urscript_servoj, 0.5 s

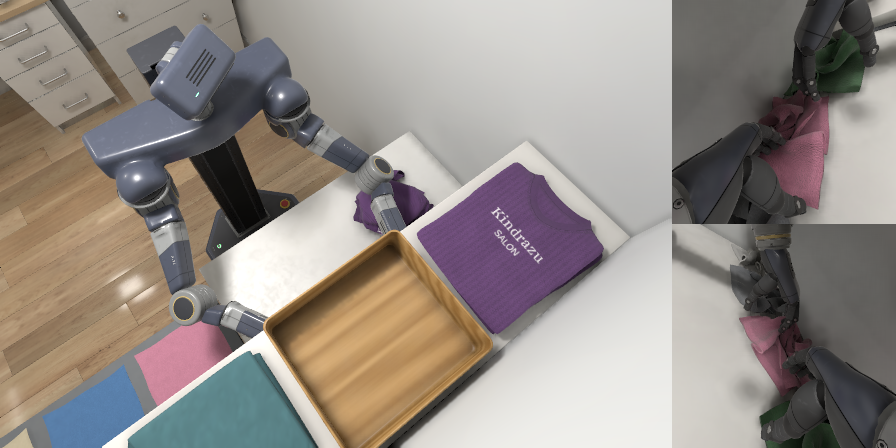R joints 10 74 -67 44 78 -58 -24, 679 -16 66, 2 2 -100, 64 76 3, 84, tips 15 -3 124, 21 96 126, 4 96 125, -13 97 122, -27 96 106. L joints 24 68 -59 49 64 -59 -17, 700 155 51, 3 -2 -100, -85 53 -3, 82, tips 15 1 125, 21 -96 126, 4 -96 125, -13 -94 122, -28 -95 107. Torso joints 470. Base. Camera 738 -99 1286, -30 22 -93, 59 81 0
servoj([0.1806, 1.2991, -1.1710, 0.7670, 1.3538, -1.0076, -0.4229]) # right
rq_move(31) # right
set_thumb([0.015, -0.003, 0.124]) # right
set_index([0.021, 0.096, 0.126]) # right
set_middle([0.004, 0.096, 0.125]) # right
set_ring([-0.013, 0.097, 0.122]) # right
set_little([-0.027, 0.096, 0.106]) # right
servoj([0.4105, 1.1893, -1.0353, 0.8619, 1.1156, -1.0301, -0.2925]) # left
rq_move(37) # left
set_thumb([0.015, 0.001, 0.125]) # left
set_index([0.021, -0.096, 0.126]) # left
set_middle([0.004, -0.096, 0.125]) # left
set_ring([-0.013, -0.094, 0.122]) # left
set_little([-0.028, -0.095, 0.107]) # left
set_torso([0.470])
set_base([0.000, 0.000, 0.0000])

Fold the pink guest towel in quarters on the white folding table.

rq_move(32) # right
set_thumb([0.015, -0.002, 0.124]) # right
set_middle([0.004, 0.097, 0.125]) # right
set_ring([-0.012, 0.096, 0.121]) # right
set_little([-0.028, 0.097, 0.106]) # right
servoj([0.4074, 1.1369, -1.0671, 0.8821, 0.9923, -0.9509, -0.1211]) # left
rq_move(48) # left
set_thumb([0.015, -0.001, 0.124]) # left
set_index([0.021, -0.094, 0.125]) # left
set_middle([0.004, -0.094, 0.125]) # left
